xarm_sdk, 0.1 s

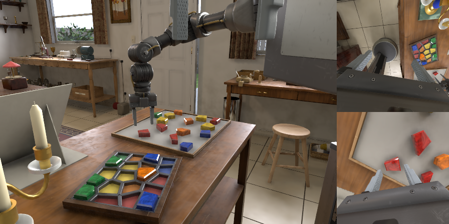R 439 -535 73, 0 0 -100, -100 -7 0, 60. L 401 148 418, 0 0 -100, 49 -87 0, 110. Base. Camera 506 419 406, -17 -94 -29, -98 18 0
right.set_servo_cartesian([438.8, -534.8, 72.6, 179.9, 0.2, -85.8])
right.set_gripper_position(462)
left.set_servo_cartesian([400.9, 148.4, 418.2, 179.9, -0.1, 29.3])
left.set_gripper_position(850)
base.move(0.0, 0.0, 0.0)

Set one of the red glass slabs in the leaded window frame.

right.set_servo_cartesian([439.6, -534.4, 64.4, 180.0, 0.2, -85.8])
left.set_servo_cartesian([400.9, 148.4, 418.3, 179.9, -0.1, 29.3])
